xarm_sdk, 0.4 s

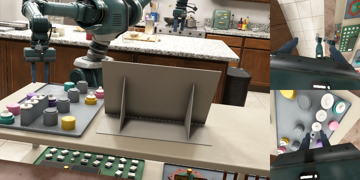R 191 -716 151, 0 0 -100, -58 -82 0, 34. L 372 282 311, 0 0 -100, 0 -100 0, 110. Base. Camera 1040 -1583 494, -43 85 -29, 88 47 8
right.set_servo_cartesian([191.2, -716.3, 150.9, 179.8, 0.2, -35.4])
right.set_gripper_position(260)
left.set_servo_cartesian([371.8, 282.1, 310.7, 179.9, -0.1, 0.0])
left.set_gripper_position(850)
base.move(0.0, 0.0, 0.0)

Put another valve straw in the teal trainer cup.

right.set_servo_cartesian([186.4, -723.6, 143.6, 179.6, 0.1, -35.4])
left.set_servo_cartesian([371.9, 282.3, 310.1, 180.0, 0.0, 0.0])
base.move(0.1, -0.1, 0.0)
